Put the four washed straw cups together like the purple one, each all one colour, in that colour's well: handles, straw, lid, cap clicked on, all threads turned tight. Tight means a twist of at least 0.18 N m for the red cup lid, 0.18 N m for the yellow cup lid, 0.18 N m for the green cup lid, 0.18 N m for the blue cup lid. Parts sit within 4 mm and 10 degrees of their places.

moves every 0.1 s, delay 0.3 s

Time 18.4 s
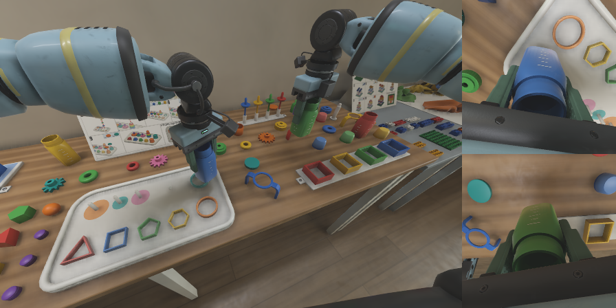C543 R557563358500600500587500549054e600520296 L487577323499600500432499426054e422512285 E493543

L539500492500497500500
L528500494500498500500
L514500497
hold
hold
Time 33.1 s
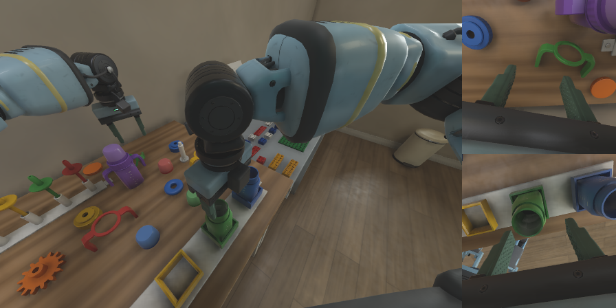C543 R497573294500600500562500579070e573512301 L414583360500600500418500442061e403527284 E493543

L500518500512500508500e482495488
L501524500505500503500e493502495
L500528500
L500528501
L500520500
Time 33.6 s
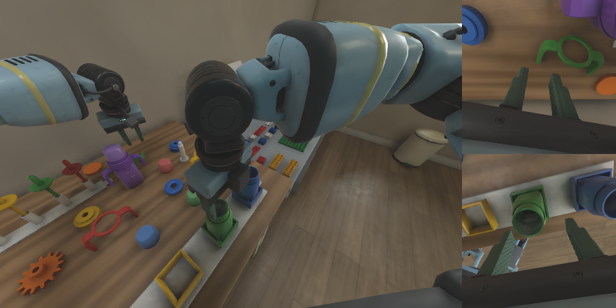C543 R497573294500600500562500579070e573512301 L414590360489598515418500442024e396526280 E493543

L500508500
hold
hold
hold
L500501500
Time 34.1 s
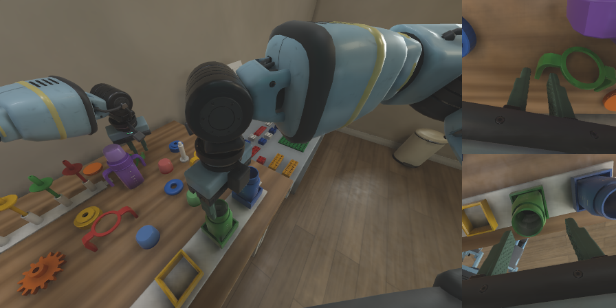C543 R497574294500600500562500579070e573512301 L414599360489598515418500442024e396530280 E493543

L500502500
L500503500
L500503501
L499504501
L499505501
L499505501
L500505501
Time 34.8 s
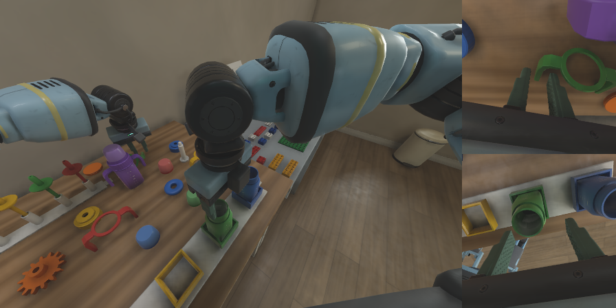C543 R497574294500600500562500579070e573512301 L414600360489598515418500442024e396531281 E493543

L500505501
L500505501
L499505501
L499506501
L500506500
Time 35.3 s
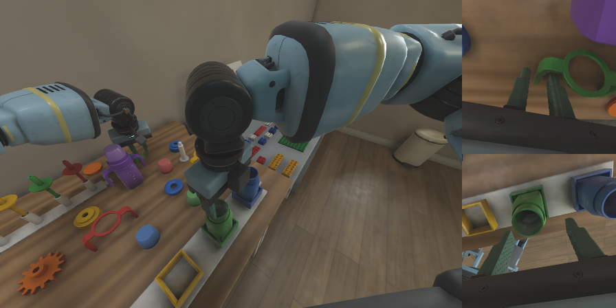C543 R497574294500600500562500579070e573512301 L413603361489598515418500442024e396532281 E493543

L500505500
L499503501
hold
hold
L500500500501501499476
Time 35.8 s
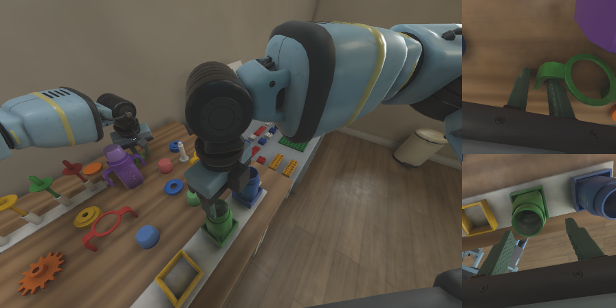C543 R497574294500600500562500579070e573512301 L413606361489598515418500442024e397534281 E493543

hold
hold
hold
hold
hold
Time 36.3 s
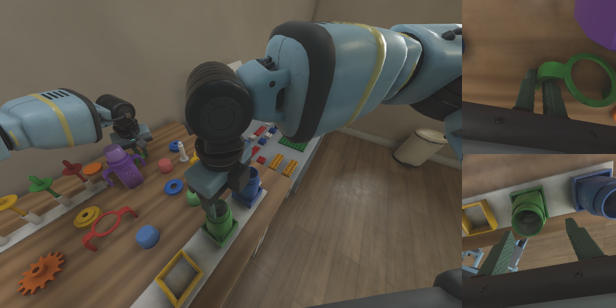C543 R497574294500600500562500579070e573512301 L413606361490598516418501443007e396534281 E493543

hold
L501493500
L501485500499499500500
L500476499
L501470498
L501467498
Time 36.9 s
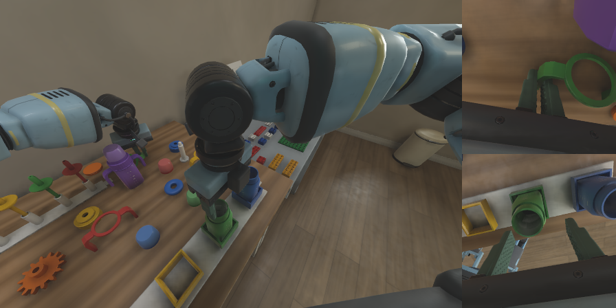C543 R497574294500600500562500579070e573512301 L413604361490598516418501443007e396533281 E493543

L501467498
L501468498
L501471498498500499500
L502482497491500494500
L503494496485500490500
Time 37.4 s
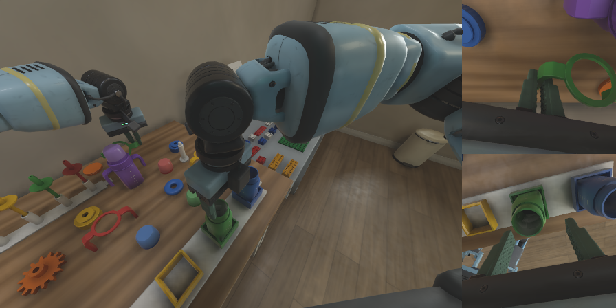C543 R497574294500600500562500579070e573512301 L413587361490598515418500442007e396525279 E493543

L502501497489500492500
hold
hold
hold
R496494514500499500508
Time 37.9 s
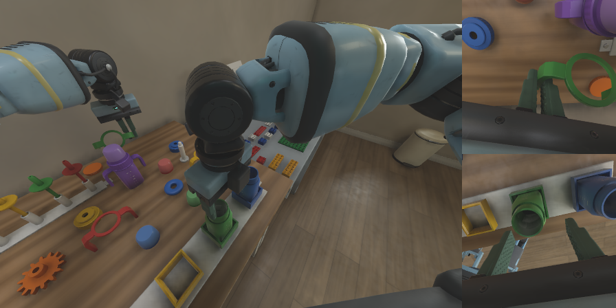C543 R497574294500600500562500579070e572512301 L415581359501600500418500442007e402526283 E493543

R491488529
R486490544500498500500
R482496555500497500500e478507504
R481502561500496500500
R482507558501496500500
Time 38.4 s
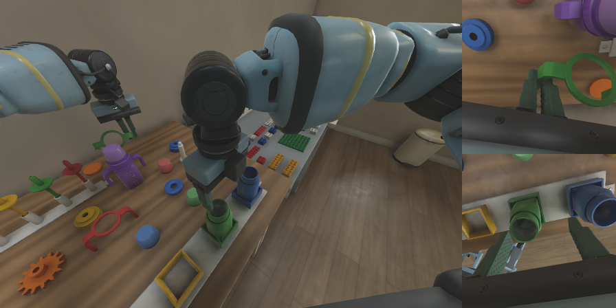C543 R494570303500600500561500579078e569514302 L414581359500600500418500442007e402526283 E493543

R487514542
R493517524501499500500
R497511510
hold
hold
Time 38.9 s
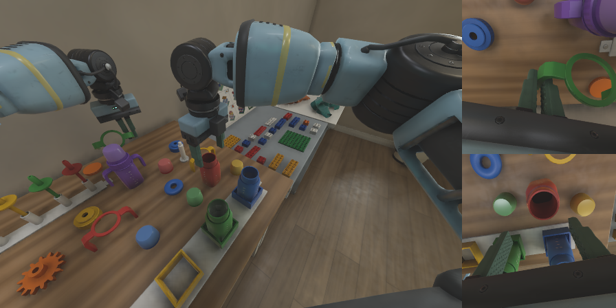C543 R486574330500600499556501583078e558521304 L415581359500600500418500442007e402526283 E493543

hold
R496517504500505499500
R493534508500510499500e489514502
R495539506500508500500e493516503 Le502496501
R498535502e499516504
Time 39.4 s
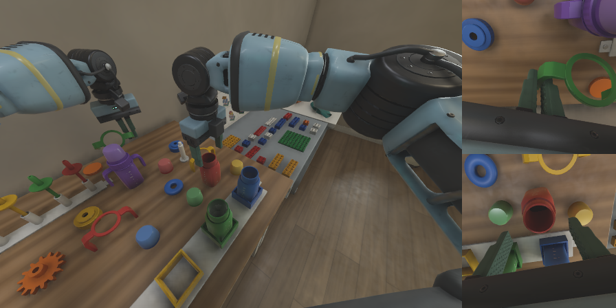C543 R485576332500600500557500582078e556523305 L414581359500600500418500442007e402526283 E493543

R500525500
R501517499
R500508500
R500504500
L500500500
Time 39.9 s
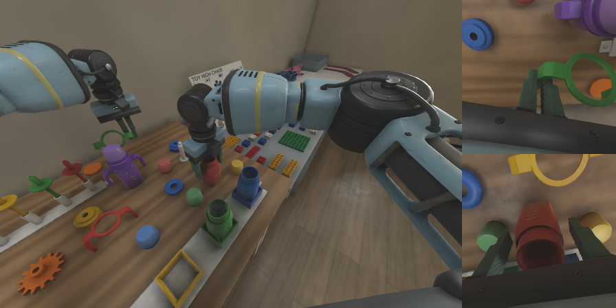C543 R483594333501600500564500577078e554530306 L415581359500600500418500442007e402525283 E493543

R500500500500500500471
hold
hold
hold
hold
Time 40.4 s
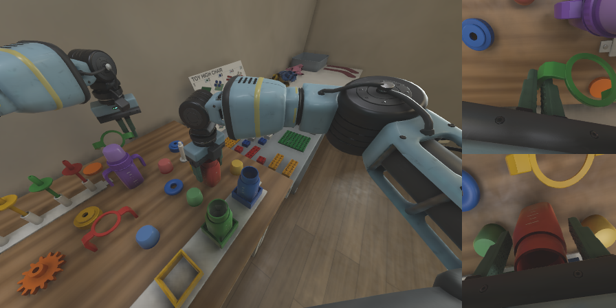C543 R484596333500600500564500577064e554531306 L414581359500600500418500442007e402525283 E493543

hold
R501487500 L500485500500499500500
R503473501 L501468499500498500500
R514463503 L509454494500496501500
R527463505e524479497 L519453488499494501500
R538466509e533479496 L534467480499493500500
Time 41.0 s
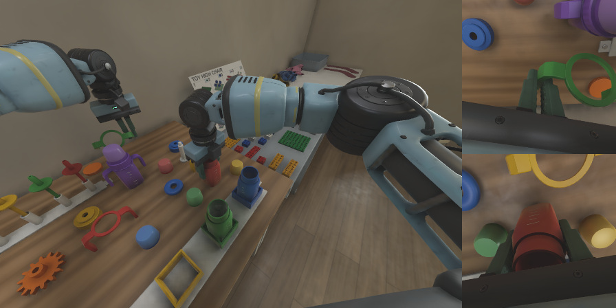C543 R484592333500600500564500577054e555528306 L414576359501600500419501441007e403522282 E493543

R544473511 L546485472499493500500
R546478511 L550495469500492500500
R547482511 L551500468500492499500
R548482511e537493492 L552500467499492499500e502487493
R548483511e534492490 L551500468499492499500
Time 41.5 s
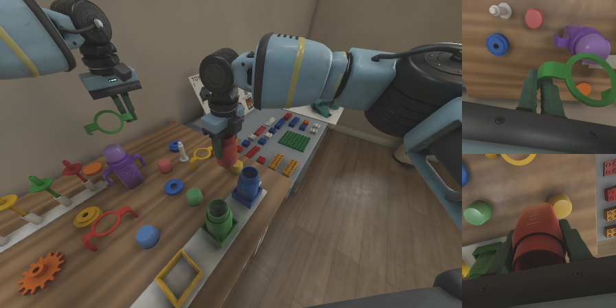C543 R502575338500600500564500577054e573520304 L431560349499600500427499432007e402512278 E493543

R546484510 L549501470499493500500
R541486510 L544503473500495500500
R532488508 L533506479500497499500
R522491506 L521508486499498499500
R511496503 L510506493
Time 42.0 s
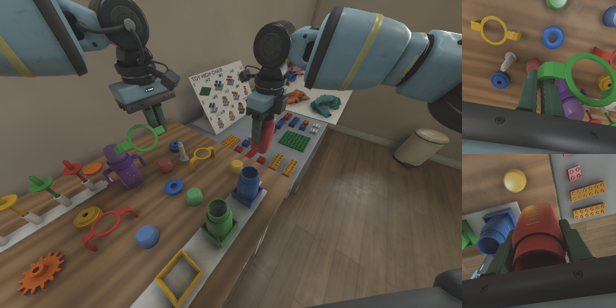C543 R528566343500600500564500577054e591518299 L458560332499600500437499422007e406505277 E493543

hold
hold
hold
L517504488493499490500
L535509475485499479500
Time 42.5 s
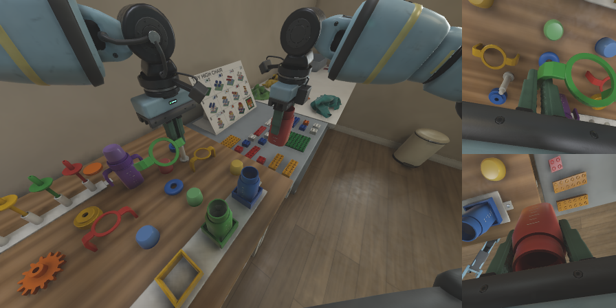C543 R536563346500600500564500577054e595518297 L466562327500600499439499421007e408505277 E493543

L541510470482500475500e491525508
L540509470482500475500
R500499500 L540508470482500475500
L540507470481500475500
L540506470481501475500
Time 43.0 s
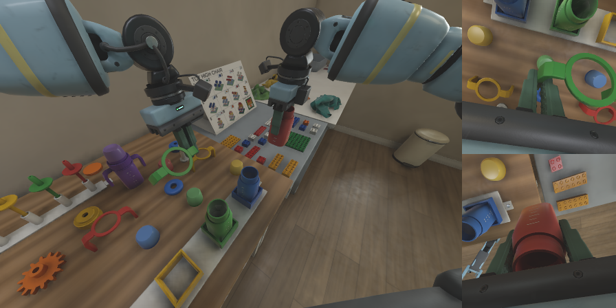C543 R536563345500600500564500577054e595518297 L481566317528594479440500420007e404515280 E493543

L537507473483500477500e497541507
L523515484489500485500e500530505
L508522494
L501516499
L500505500
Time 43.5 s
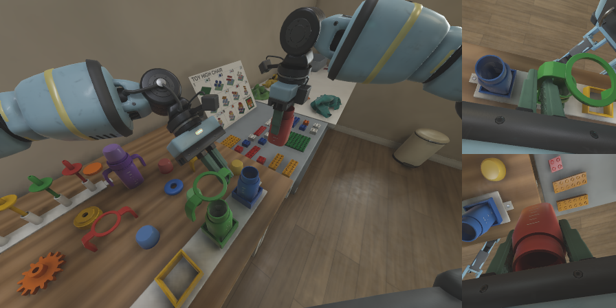C543 R536563346500600500564500577054e594518297 L501570302563563453440500420007e403535285 E493543

L500501500
hold
L499502501
L498510503
L497519504500499500500
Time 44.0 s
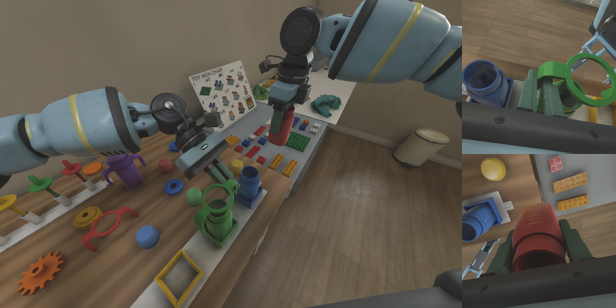C543 R536562345500600500564500577054e594517298 L502575301564560452440500420007e402537285 E493543

L498523503
L499522502500499500500
L500516501500499500500
L500510500
L500506500
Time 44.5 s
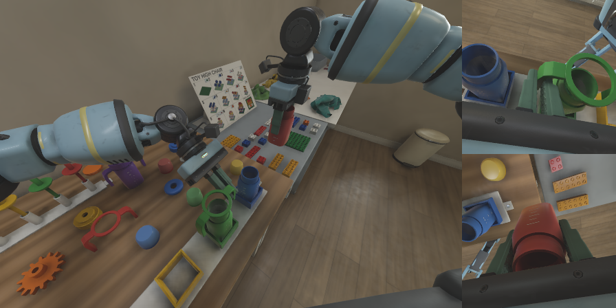C543 R536562345500600500564500577054e595517297 L501585302565560453441500419007e402543285 E493543

L500507500
L500509500
L500511500
L500509500
L500506500
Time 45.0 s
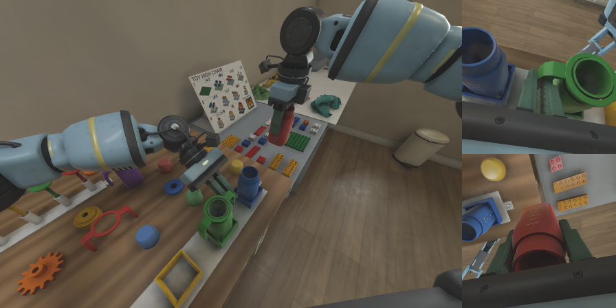C543 R536562345500600500564500577054e594517298 L501589302565560453441500419007e402546285 E493543

hold
hold
hold
L500501500501500500510
L499500501501500500506e500495500
L495496504
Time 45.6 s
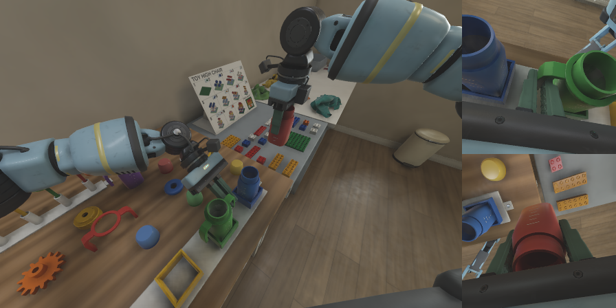C543 R536562345500600500564500577054e594517298 L501592302565560453441500419007e403547285 E493543

L490491507
L487489509
L487488509
L488488508
L488487509501500502500
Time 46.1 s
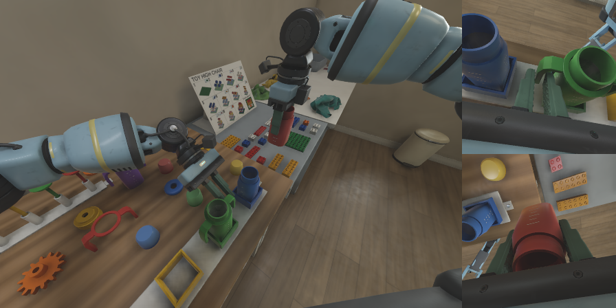C543 R536563346500600500564500577054e594518298 L497589305565560453441501419013e401545284 E493543

L488481509506500509500
L487473509511500516500
L487469509514500519500
L486471509515500520500e509451494
L484476511515500520500e513454494
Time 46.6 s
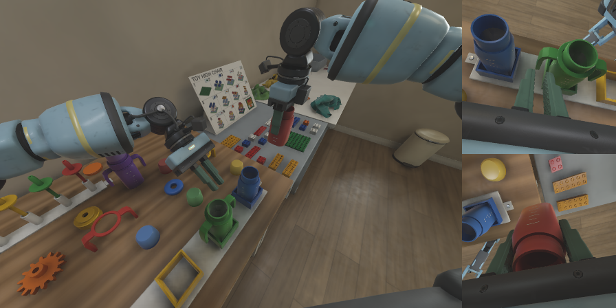C543 R536563346500600500564500577054e595518297 L490579310557572459441500419013e400535283 E493543

L481480513514499520500
L480482515514499520500
L480482515514500520500
L479481515514500520500
L481481514513500519500
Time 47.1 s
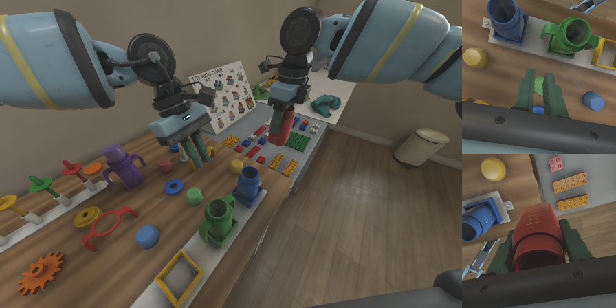C543 R536562346500600500564500577054e595518298 L481566317525595483442501419013e406512280 E493543

L488489508508500511500
L496496503503500504500
hold
hold
L484502497500497500525
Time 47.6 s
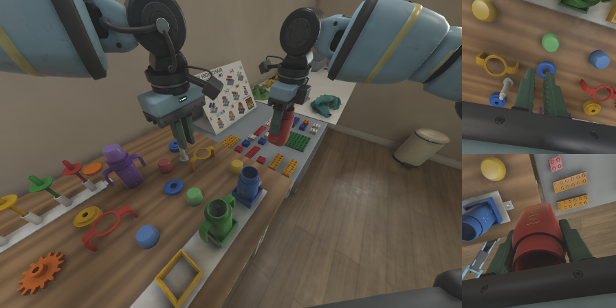C543 R536563346500600500564500577054e594518298 L473559322500600501442500419013e411502277 E493543

L466503495500494499500e471500486
L450504494500490499500e462500479
L441504492500486500500e455510477
L438504492499484500500e453518476
L436504492499482499500
